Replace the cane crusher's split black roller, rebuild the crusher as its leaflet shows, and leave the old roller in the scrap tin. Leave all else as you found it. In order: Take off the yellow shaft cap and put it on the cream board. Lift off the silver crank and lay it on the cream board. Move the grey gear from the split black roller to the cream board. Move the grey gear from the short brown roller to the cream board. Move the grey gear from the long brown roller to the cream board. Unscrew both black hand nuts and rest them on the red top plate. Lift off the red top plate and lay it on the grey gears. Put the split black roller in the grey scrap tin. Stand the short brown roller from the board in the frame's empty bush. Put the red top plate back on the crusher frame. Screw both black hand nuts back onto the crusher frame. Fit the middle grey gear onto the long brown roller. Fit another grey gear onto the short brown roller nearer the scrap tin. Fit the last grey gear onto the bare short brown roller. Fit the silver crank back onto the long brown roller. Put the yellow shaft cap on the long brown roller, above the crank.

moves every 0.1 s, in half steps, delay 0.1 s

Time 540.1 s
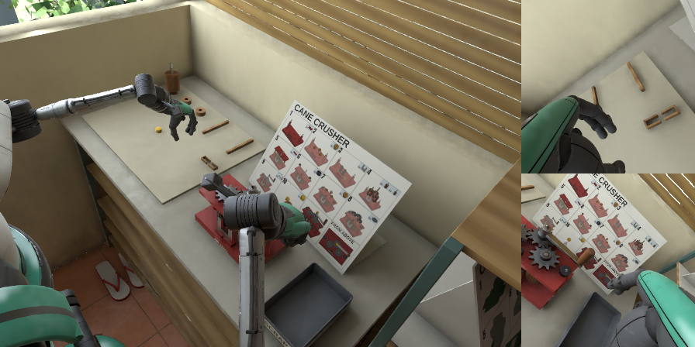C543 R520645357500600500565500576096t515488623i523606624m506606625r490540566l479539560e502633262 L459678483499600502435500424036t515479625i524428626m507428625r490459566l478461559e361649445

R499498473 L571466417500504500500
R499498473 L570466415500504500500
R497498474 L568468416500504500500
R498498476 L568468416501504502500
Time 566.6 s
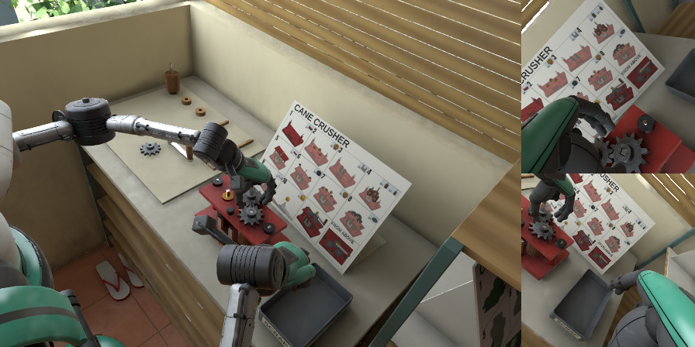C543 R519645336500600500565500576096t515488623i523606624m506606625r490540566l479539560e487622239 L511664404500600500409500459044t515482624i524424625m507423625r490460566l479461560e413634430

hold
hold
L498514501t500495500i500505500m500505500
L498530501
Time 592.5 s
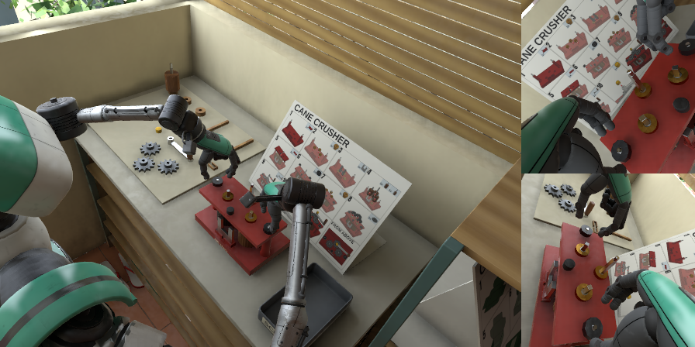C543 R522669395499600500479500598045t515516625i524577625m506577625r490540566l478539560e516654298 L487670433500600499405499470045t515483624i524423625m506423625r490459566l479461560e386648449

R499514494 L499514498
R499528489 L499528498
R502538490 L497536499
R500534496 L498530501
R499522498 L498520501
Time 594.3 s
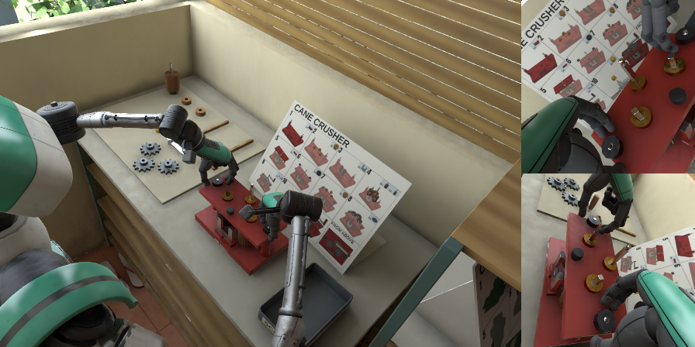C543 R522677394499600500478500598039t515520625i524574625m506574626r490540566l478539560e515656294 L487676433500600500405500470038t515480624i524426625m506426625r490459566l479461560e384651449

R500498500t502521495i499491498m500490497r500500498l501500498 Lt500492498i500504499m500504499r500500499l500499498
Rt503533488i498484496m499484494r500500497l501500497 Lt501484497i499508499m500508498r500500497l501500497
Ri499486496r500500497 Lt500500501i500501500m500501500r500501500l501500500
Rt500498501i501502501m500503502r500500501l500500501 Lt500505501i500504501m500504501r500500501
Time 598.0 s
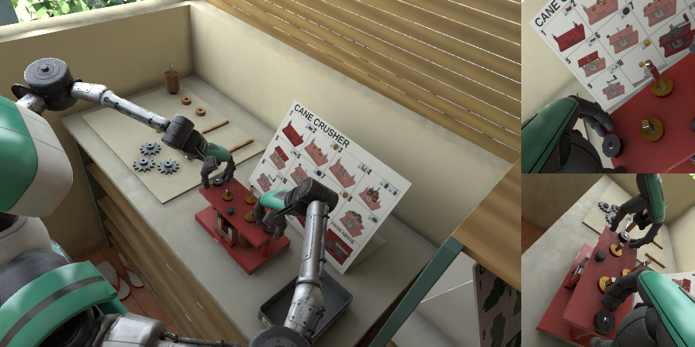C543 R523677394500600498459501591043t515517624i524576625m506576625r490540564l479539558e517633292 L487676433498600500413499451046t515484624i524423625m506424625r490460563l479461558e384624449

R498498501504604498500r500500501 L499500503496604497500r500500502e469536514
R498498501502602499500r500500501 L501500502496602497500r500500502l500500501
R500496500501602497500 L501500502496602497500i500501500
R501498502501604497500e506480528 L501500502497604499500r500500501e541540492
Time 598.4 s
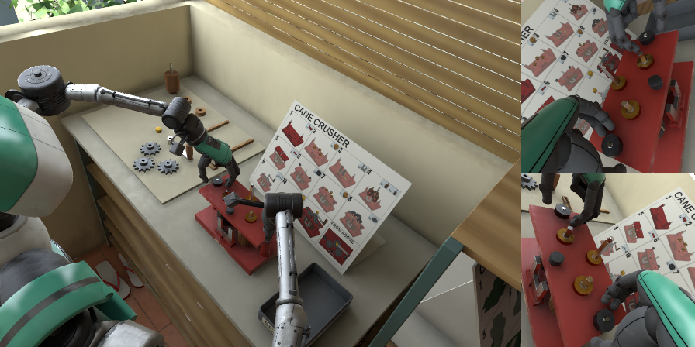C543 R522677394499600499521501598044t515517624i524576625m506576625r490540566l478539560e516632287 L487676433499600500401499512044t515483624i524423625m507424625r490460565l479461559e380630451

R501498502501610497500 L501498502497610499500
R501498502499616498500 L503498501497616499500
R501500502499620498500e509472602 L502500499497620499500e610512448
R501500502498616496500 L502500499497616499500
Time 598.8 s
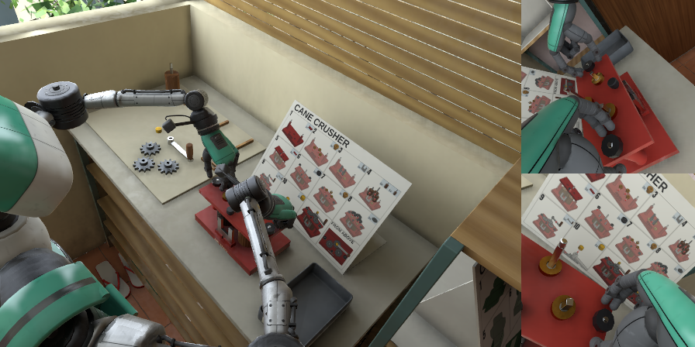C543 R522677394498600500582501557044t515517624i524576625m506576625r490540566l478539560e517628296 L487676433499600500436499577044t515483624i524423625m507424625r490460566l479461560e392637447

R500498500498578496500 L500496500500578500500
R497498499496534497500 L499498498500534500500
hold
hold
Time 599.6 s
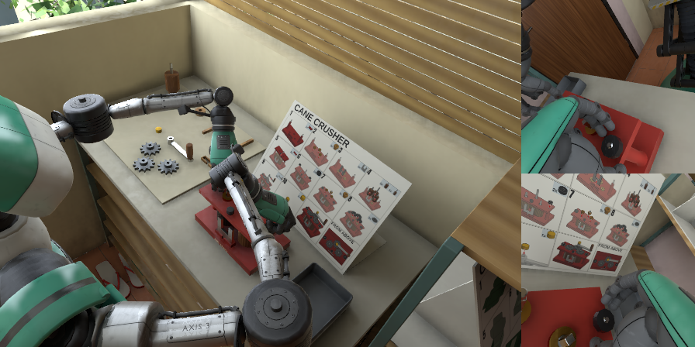C543 R522677394500600500600500504044t515517624i524576625m506576625r490540566l478539560e518625311 L487676433500600499487501599044t515483624i524423625m507424625r490460566l479461560e409637437

R500498500500498500500t500511500i500490500m500490500 Lt500490500i500510500m500510500
R500500500500496500500t500511500i500489500m500488500 L500500500500496500500t500489500i500511500m500511500
R500500500500494500500t500511500i500489500m500489500 L501502497500492500500t500489500i500511500m500511500
R499500498500488500500t500500499i500502500m500501499 L501502497500486500500t500499500i500499500m499500500
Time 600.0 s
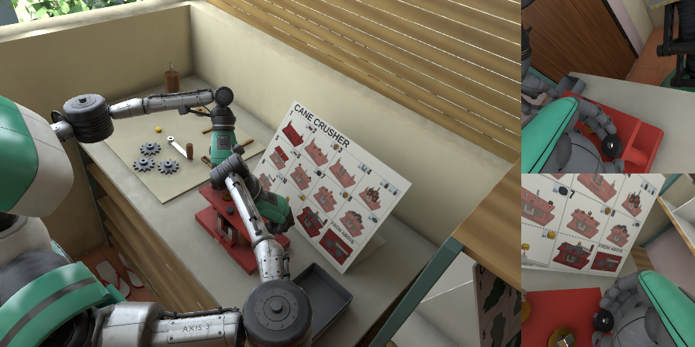C543 R523676394500600500600500506027t515526624i524568625m506567625r490540566l478539560e518625310 L487676433499600499486501599027t515474624i524432625m507432625r490460566l479461560e409637437

R502500499500480500500t500504498i499502499m500501498r500500498l501500498 L502502499500480500500t501495498i499500499m499501499r500500498l500500499
R502502499500458500500t500509497i499499499m500498498r500500497l501500497 L502504499502458499500t501489496i499502498m500503497r500500497l501500497
R502500499501422502500t500511497m500496499r500500497e499512426 L500502500503422501500t501490497m500503498e416498552
R501498497501394502500t500511497i500497499r500500497l501500497 L497500499500394500500t500492498i500504499m500504499r500500497l501499497
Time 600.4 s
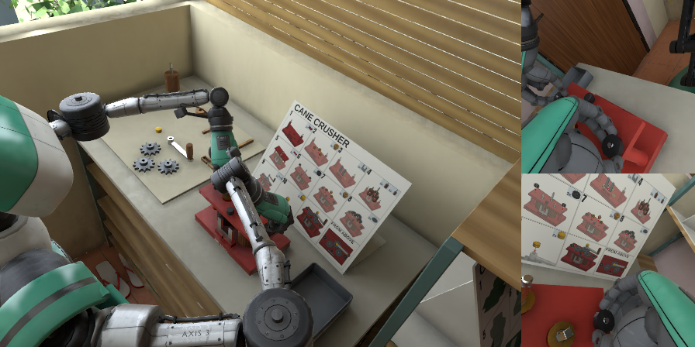C543 R522677394500600499598500521025t516527624i523567624m506566624r490540564l479539558e518626306 L488676433499600500470500595023t515472624i523433625m506434625r490460564l479461558e404638441

R501498497501384502500t500513497i500496499m500495499r500500497 L497500499500384500500i500505500r500500497
R502500499500386500500r500500497l500500498 L499500498499388498500t502490498m500506499l500500498e416464529
R502500499503392501500i499495499m500494498r500500497l500500498 L499500498502394499500t503488497i499506499r500500497l500500498
R502498499503396501500t499511497l500500498 L498500501502398499500l500500498
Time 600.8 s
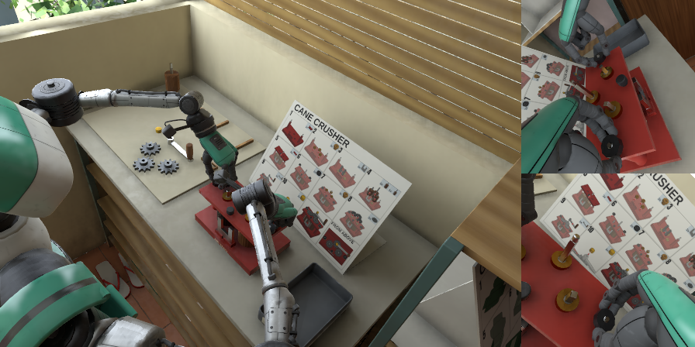C543 R522677394500600498549502587022t517528624i524566624m506566624r490540560l479539555e516631288 L487676433499600500409499541022t514472624i524435625m506434625r490460561l479460555e382631451

R502500499504398503500r500501497l500501498 L500500500500400500500t503487497i499506499m500507498r500499497l500499498
R501500502501400502500e506504520 L500502500500400500500l500499498
R501500502501396502500 L500502500503396501500e531472486
R500500500501388502500t498511497r500501499l500501499 L500500500504388503500r499499499l500499499
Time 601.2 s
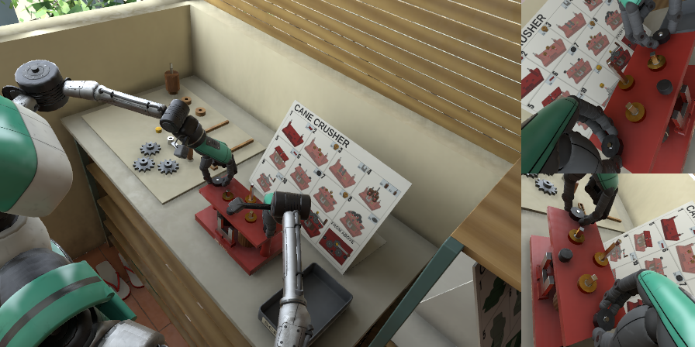C543 R522677394500600499490501599022t517528624i523566625m506565624r490541557l479540553e516632288 L487676433500600499402499481022t514471624i524435625m506434625r490459558l479459552e380624450

R498500501502382504500 L501500502504380503500
R498500501500378504500 L501500502504378503500e592480455
R499500503499378503500i500495499r499501499l500501499e502502614 L501500502504378503500i498506498r500499499l500500499
R497500504499378503500 L501500502504378503500e601488435
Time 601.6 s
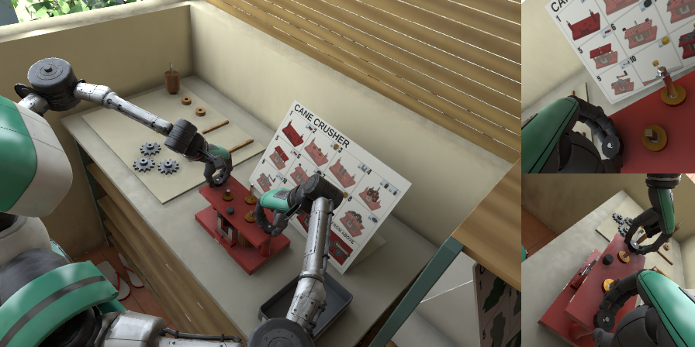C543 R523676394500600500422500563022t516528624i523566625m506566624r490542557l478541552e519634304 L487676433500600499445499417022t515472624i524435625m506435625r490458557l478458552e393620444

R496500502498378501500 L501498502504378503500
R496500502498378501500e474494613 L500496500504378503500e592512426
R496500502498404501500 L500498500504404503500
R496500502498448501500 L499498498502448504500
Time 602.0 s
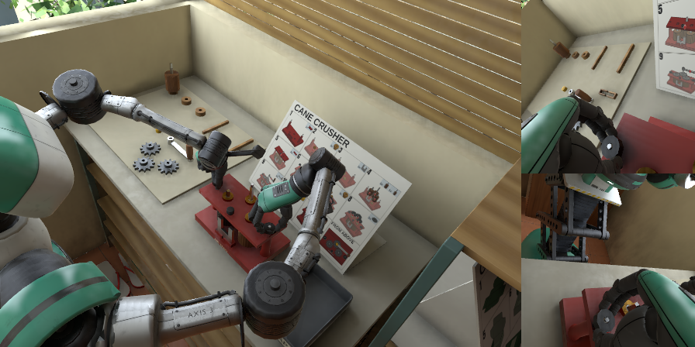C543 R523676394500600500403500474022t516528624i524565625m506565624r490542556l478542551e515633330 L487676432500600499534499406022t514472624i523435625m506435625r490458556l478458551e415621429

Rt500513497i499495499r500501500 Lt504485496r500499500
hold
Lt503490498i500503500m500504499
hold
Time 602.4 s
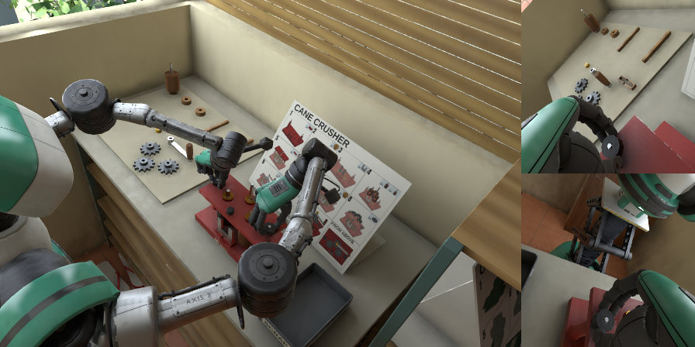C543 R523676394500600500408500462022t516528624i523565625m507565624r490543556l478542551e515633332 L487676432499600500546500411022t515472624i524435625m506435625r490457556l478458551e416622427

Li499504499
Rt500506498i500498499m500497499 Lt501495499i499502499m500502499
R497500499500502500500t500501500i500501500m500499500 L499498503500502500500t499500500i500500499m500501500e496492500
R497500499500510500500t500499500m500501500 L499498503500512500500t500501500i500499500m500499500e491476500
R497500499500524500500t500499500i500502500m500502500 L498498501500524500500t500501500i500498500m500498500
R500500500500552500500t500499500i500502500m500503500 L498500501500550500500t501501500i500497501m500497500
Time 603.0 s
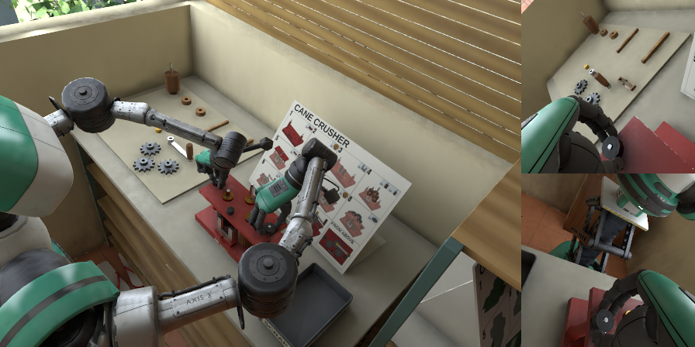C543 R522676394500600500406500466025t516525624i523566625m507565624r490543556l478542551e515633331 L487676433499600500541500409026t514475625i523434625m506434626r490457556l478458551e415618428

R500500500499586498500t500498500i500503500m500503500e519502426 L498502501497584499500t500502500i500497500m500497500
R499500498499610498500t500493500i500508501m500508501r500498503l500499503 L498500501497610499500t500508499i500492500m500492500r500502503l500501503
R499498498500618500500m500508501r500497504e515498383 L497500499497620499500t499509499i500492500m500492500r500501503
R499496498503620501500r500498506l501498506 L497500499497620499500t500506500r500502506l501502506
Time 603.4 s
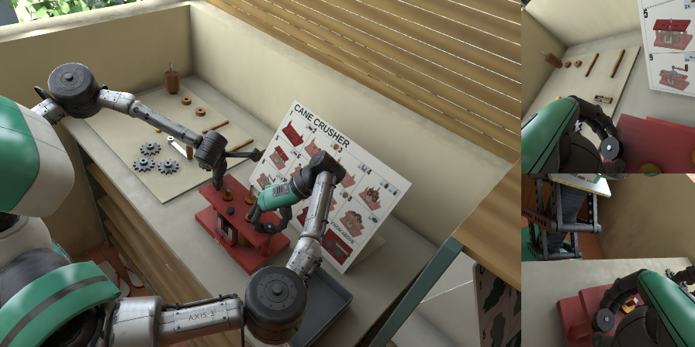C543 R522677394501600499403501526036t515521624i523572625m507572625r490542558l478541552e519634313 L487676433499600500483500401037t515480624i523428625m506427626r490458558l478459552e401616439

R502498499502622499500i500503500m500503500l501499503 L497500499497620499500t500501500r500500504l501500504
R502498499502620499500l500500503 L499500498497618499500r500500502e410528548
R500498500502614499500i500501500r500500502l500500502 L499502498496616497500r500500502l500500502
R499498498504608498500r500500502 L500502500496610497500r500500502e446536527
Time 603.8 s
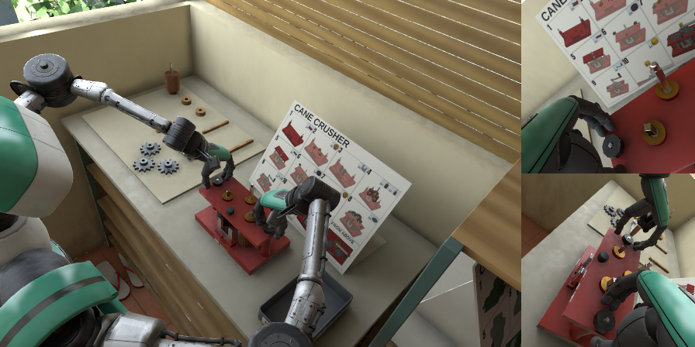C543 R523677394500600498454501589043t515518624i523576626m507576625r490540563l478540557e517633293 L487676433498600500416499446044t515483624i523424625m506424626r490458562l478460557e384620448

R500498500502602499500r500500502e488488452 L501502502496604497500
R500498500502598499500r500500502l501500501 L501502502496598497500i501500500r500500502l500500501
R501498502502598499500 L500502500497598499500
R500500500501600497500 L502502499497600499500r500501501e530546497
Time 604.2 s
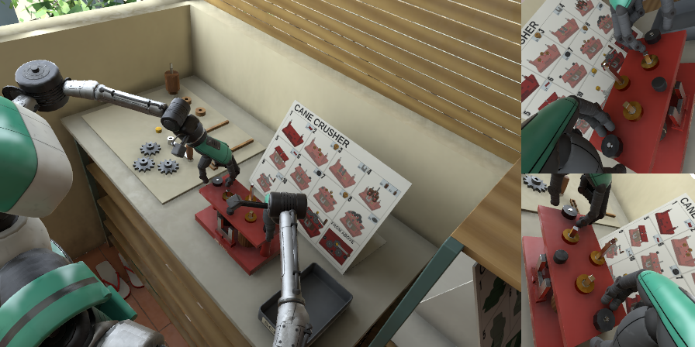C543 R522677394499600499514501599044t515518624i523576626m507576625r490540565l478540558e516631287 L487676433499600500400499505044t515483624i524424626m506424625r490459564l478460558e380626450

R501498502501604497500l500499501 L502500499497604499500m500499500r500501501l501501501
R501498502499610498500e511472567 L503500501497610499500
R501500502499616498500 L502500499497616499500i499500500
R503500501499620498500 L504500498498620501500
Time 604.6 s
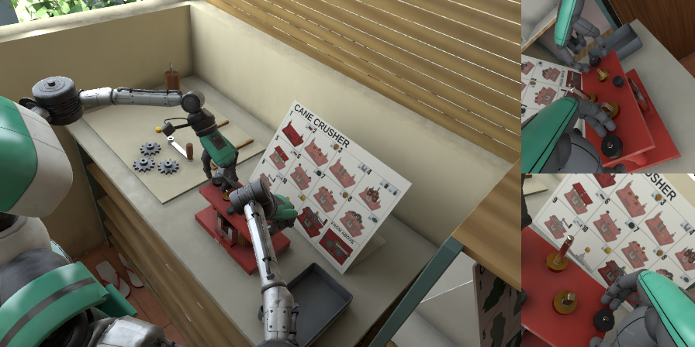C543 R522677394498600500576501565044t515517624i523576626m507576625r490540566l479539560e517628293 L487676433499600501429499570044t515483624i524424625m506424625r490460566l479461560e389635448

R502500499498600496500e502478597 L503498496498600501500e610496430
R499498498496556497500 L502498495498556501500
R499498498497520499500
R497498499
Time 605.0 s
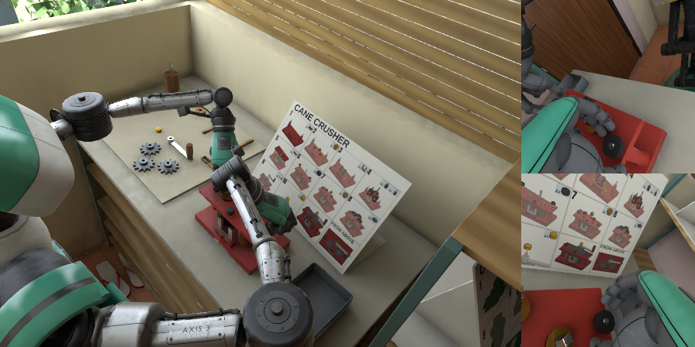C543 R523677394500600500600500505044t515517624i523576626m507576625r490540566l478539560e518624310 L488676433500600499487501599044t515483624i523424625m506423625r490460566l479461560e409636437

L498498501501500502500
hold
hold
Rt500502500i500497500m500498500 Lt500498500i500502500m500502500
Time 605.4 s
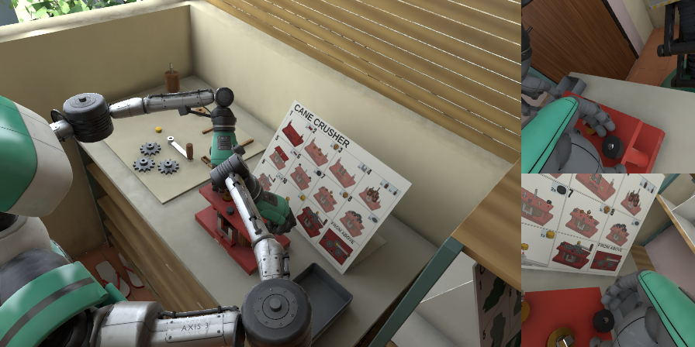C543 R523677394499600500600501504044t515517624i523576626m507576625r490540566l478539560e518624310 L488676433499600499487501599044t515483624i523424625m506423625r490460566l479461560e409636437

R499498498500498500500t500508500i500492500m500493500 L500500500502498499500t500492500i500508500m500508500
R500498500500494500500t500511500i500487500m500488500 L500500500502494499500t500488500i500512500m500512500
R500500500500490500500t500511500i500487500m500488500 L498500501500490500500t500489500i500512500m500512500
R500500500500482500500t500509500i500494499m500495500 L498500501500482500500t500491500i500506500m500505500
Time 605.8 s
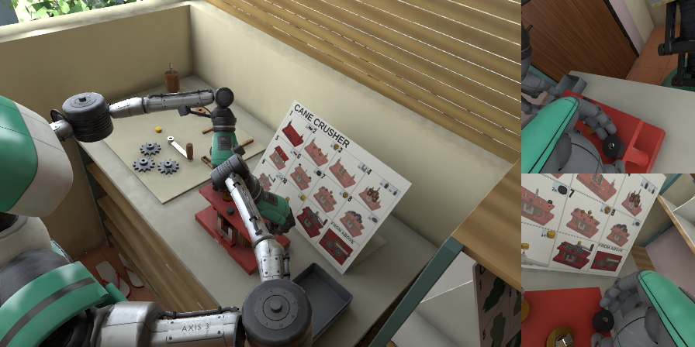C543 R523677394499600500600501506030t515524624i524569626m507569625r490540566l478539560e518624310 L488676433500600500485500599030t515476624i523431626m506431625r490460566l479461560e409636437

R500500500500470500500t500499500 L498500501500470500500t500503500i500501500m500502500
R499500498500436500500t500505498i499496499m500498499l500500499 L498500501500436500500t502496499i500504499m500503499l500500499e430498547
R499500498500404500500t500511497i499493499m499495498r500500497l501500497 L498502501500404500500t503490497i499507498m500505498r500500497l500500498
R499498498500386500500t500515496i499492498m499494498e491520407 L496500502502386499500t503485496i499508497m500507497l501500497
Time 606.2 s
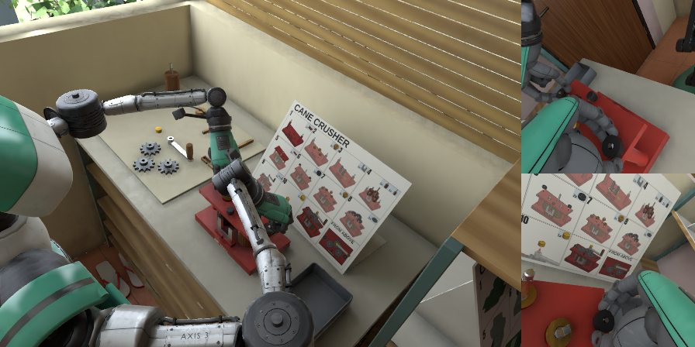C543 R523677394499600499593501538023t516526624i524564626m507564625r490540566l478539559e518627299 L488676433499600500454500589024t514474624i524435626m506435626r490460566l479461559e396636446

R497498499501384502500i499491497r500500497l501501497 L496500500502384499500r500500497
R499498498501390502500t500514496i499489497m500494498r500500497l501501497 L497500499500390500500t502485496i499509497m499508497r500500497l501499497e430438517
R499498498503398501500 L497500499499398498500i498509498r500500497
R499498498503402501500r500500497l500500498 L496500500502402499500r500500497l500500498
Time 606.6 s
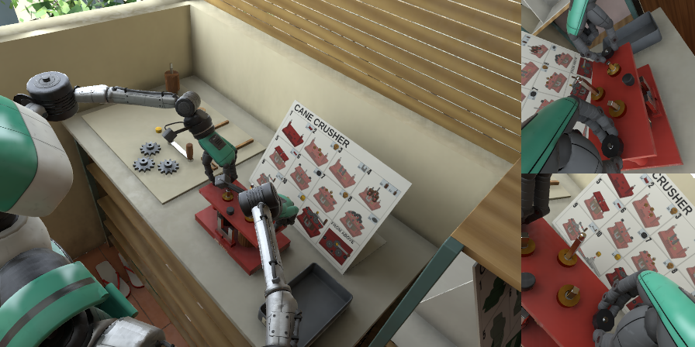C543 R523677394500600498539501592021t515528624i524564626m506563625r490540561l479540555e516631287 L487676433499600500405499531022t514473624i524436625m506436625r490460562l479460556e381626450

R499500498502404504500r500501497l500500498 L496500500502404499500t503486496r500500497l500500498
R497500499501402502500 L498500501501402502500
R497500499499396503500t501513497r500501498l500501498e512500552 L498500501501396502500r500499498l500499498
R497500499499386503500 L498500501504386503500
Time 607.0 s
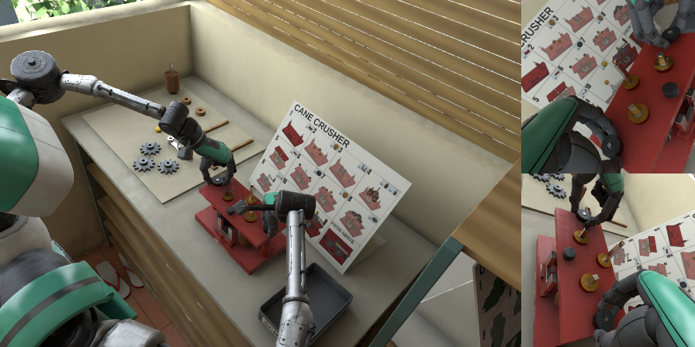C543 R523677394500600500482501598021t515528624i525564626m506564625r490541559l479540553e517632289 L487676433500600499404499474022t515472624i524435626m506436625r490460559l479460553e381617448

R497500499499380503500 L498500501505380502500
R497500499501380502500t503513497r500501499l500501499 L500498500505378502500m500507498r499499498l500499499
R499500498501380502500e500498618 L500498500504378503500e596494437
R499500498499380503500 L500496500504378503500
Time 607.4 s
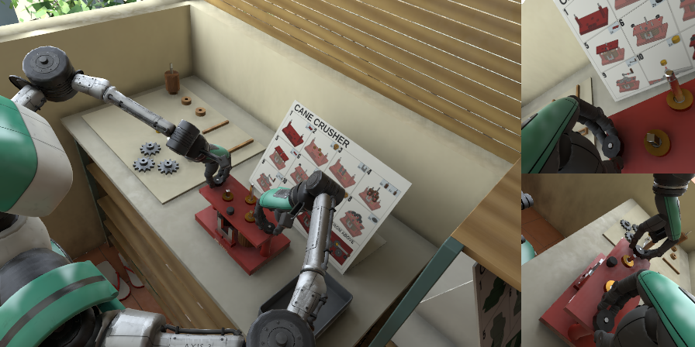C543 R522676394500600500411500546021t514527624i524563626m506563625r490542557l478541551e519633312 L487676433500600499461499408022t515474624i523436626m506437625r490459557l478459552e400611437

R499500498498380501500t503514496i498490497r499501499 L500496500504378503500m500505498r500498499e595516431
R499500498500384500500t503510498i498492498m500496499 L502496499504384503500
R499500498499422498500t503512497 L501496497503420501500e557544463
R499500498497466499500t502513497i498491497m500496498 L501496497503464501500
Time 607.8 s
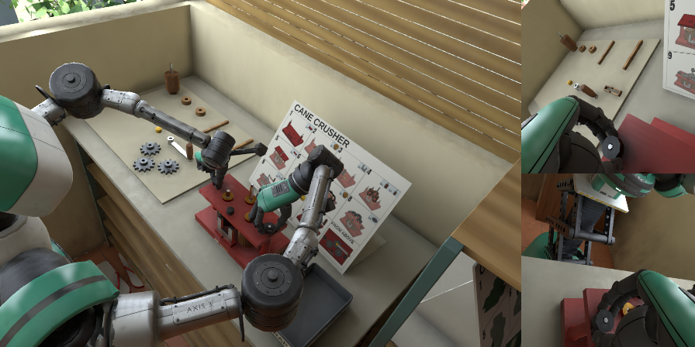C543 R522676394499600501403499476021t515527624i524563626m506563625r490542556l478542551e516633329 L487676433500600499532499405022t514474624i523437625m506437625r490457556l478459551e413614428

Rt501515496i498490497m500495498
Rm500496498 Lt503488498i500505499m500504499
Rt501511497i499492497m500498499 Lt504487497m500505498
R500500500t501506499i500496499m500499500 Lt502493499i499503499m500503499
